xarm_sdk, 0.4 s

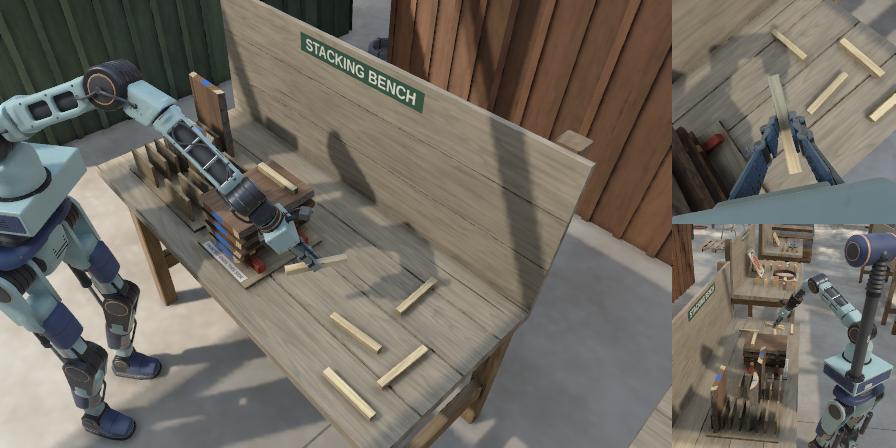R 771 -9 161, 46 20 -86, 42 -91 1, 19. Base. Camera 959 -888 1144, -11 72 -69, 99 15 1
arm.set_servo_cartesian([771.2, -9.0, 161.1, 179.3, -30.5, 25.0])
arm.set_gripper_position(115)
base.move(0.0, 0.0, 0.0)

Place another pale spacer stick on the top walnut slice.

arm.set_servo_cartesian([719.4, 22.0, 205.9, 179.5, -29.9, 57.8])
arm.set_gripper_position(0)
base.move(0.1, 0.0, 0.0)
